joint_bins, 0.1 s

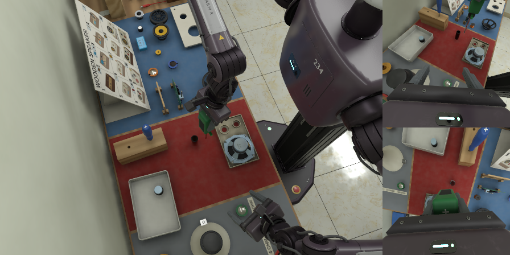R joints 107 23 -109 126 -69 -7 -6, 377 -37 246, 22 7 -97, 29 -96 0, 42. L joints -41 59 27 127 -61 6 -143, 350 239 197, 29 -64 -71, -91 -42 1, 84. Torso joints 815. Base. Camera 513 323 1149, -9 -36 -93, -96 29 -3

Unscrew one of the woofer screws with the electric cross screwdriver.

126 121 125 136 131 121 128 67 128 128 128 128 128 128 128 194 128 128 128 128
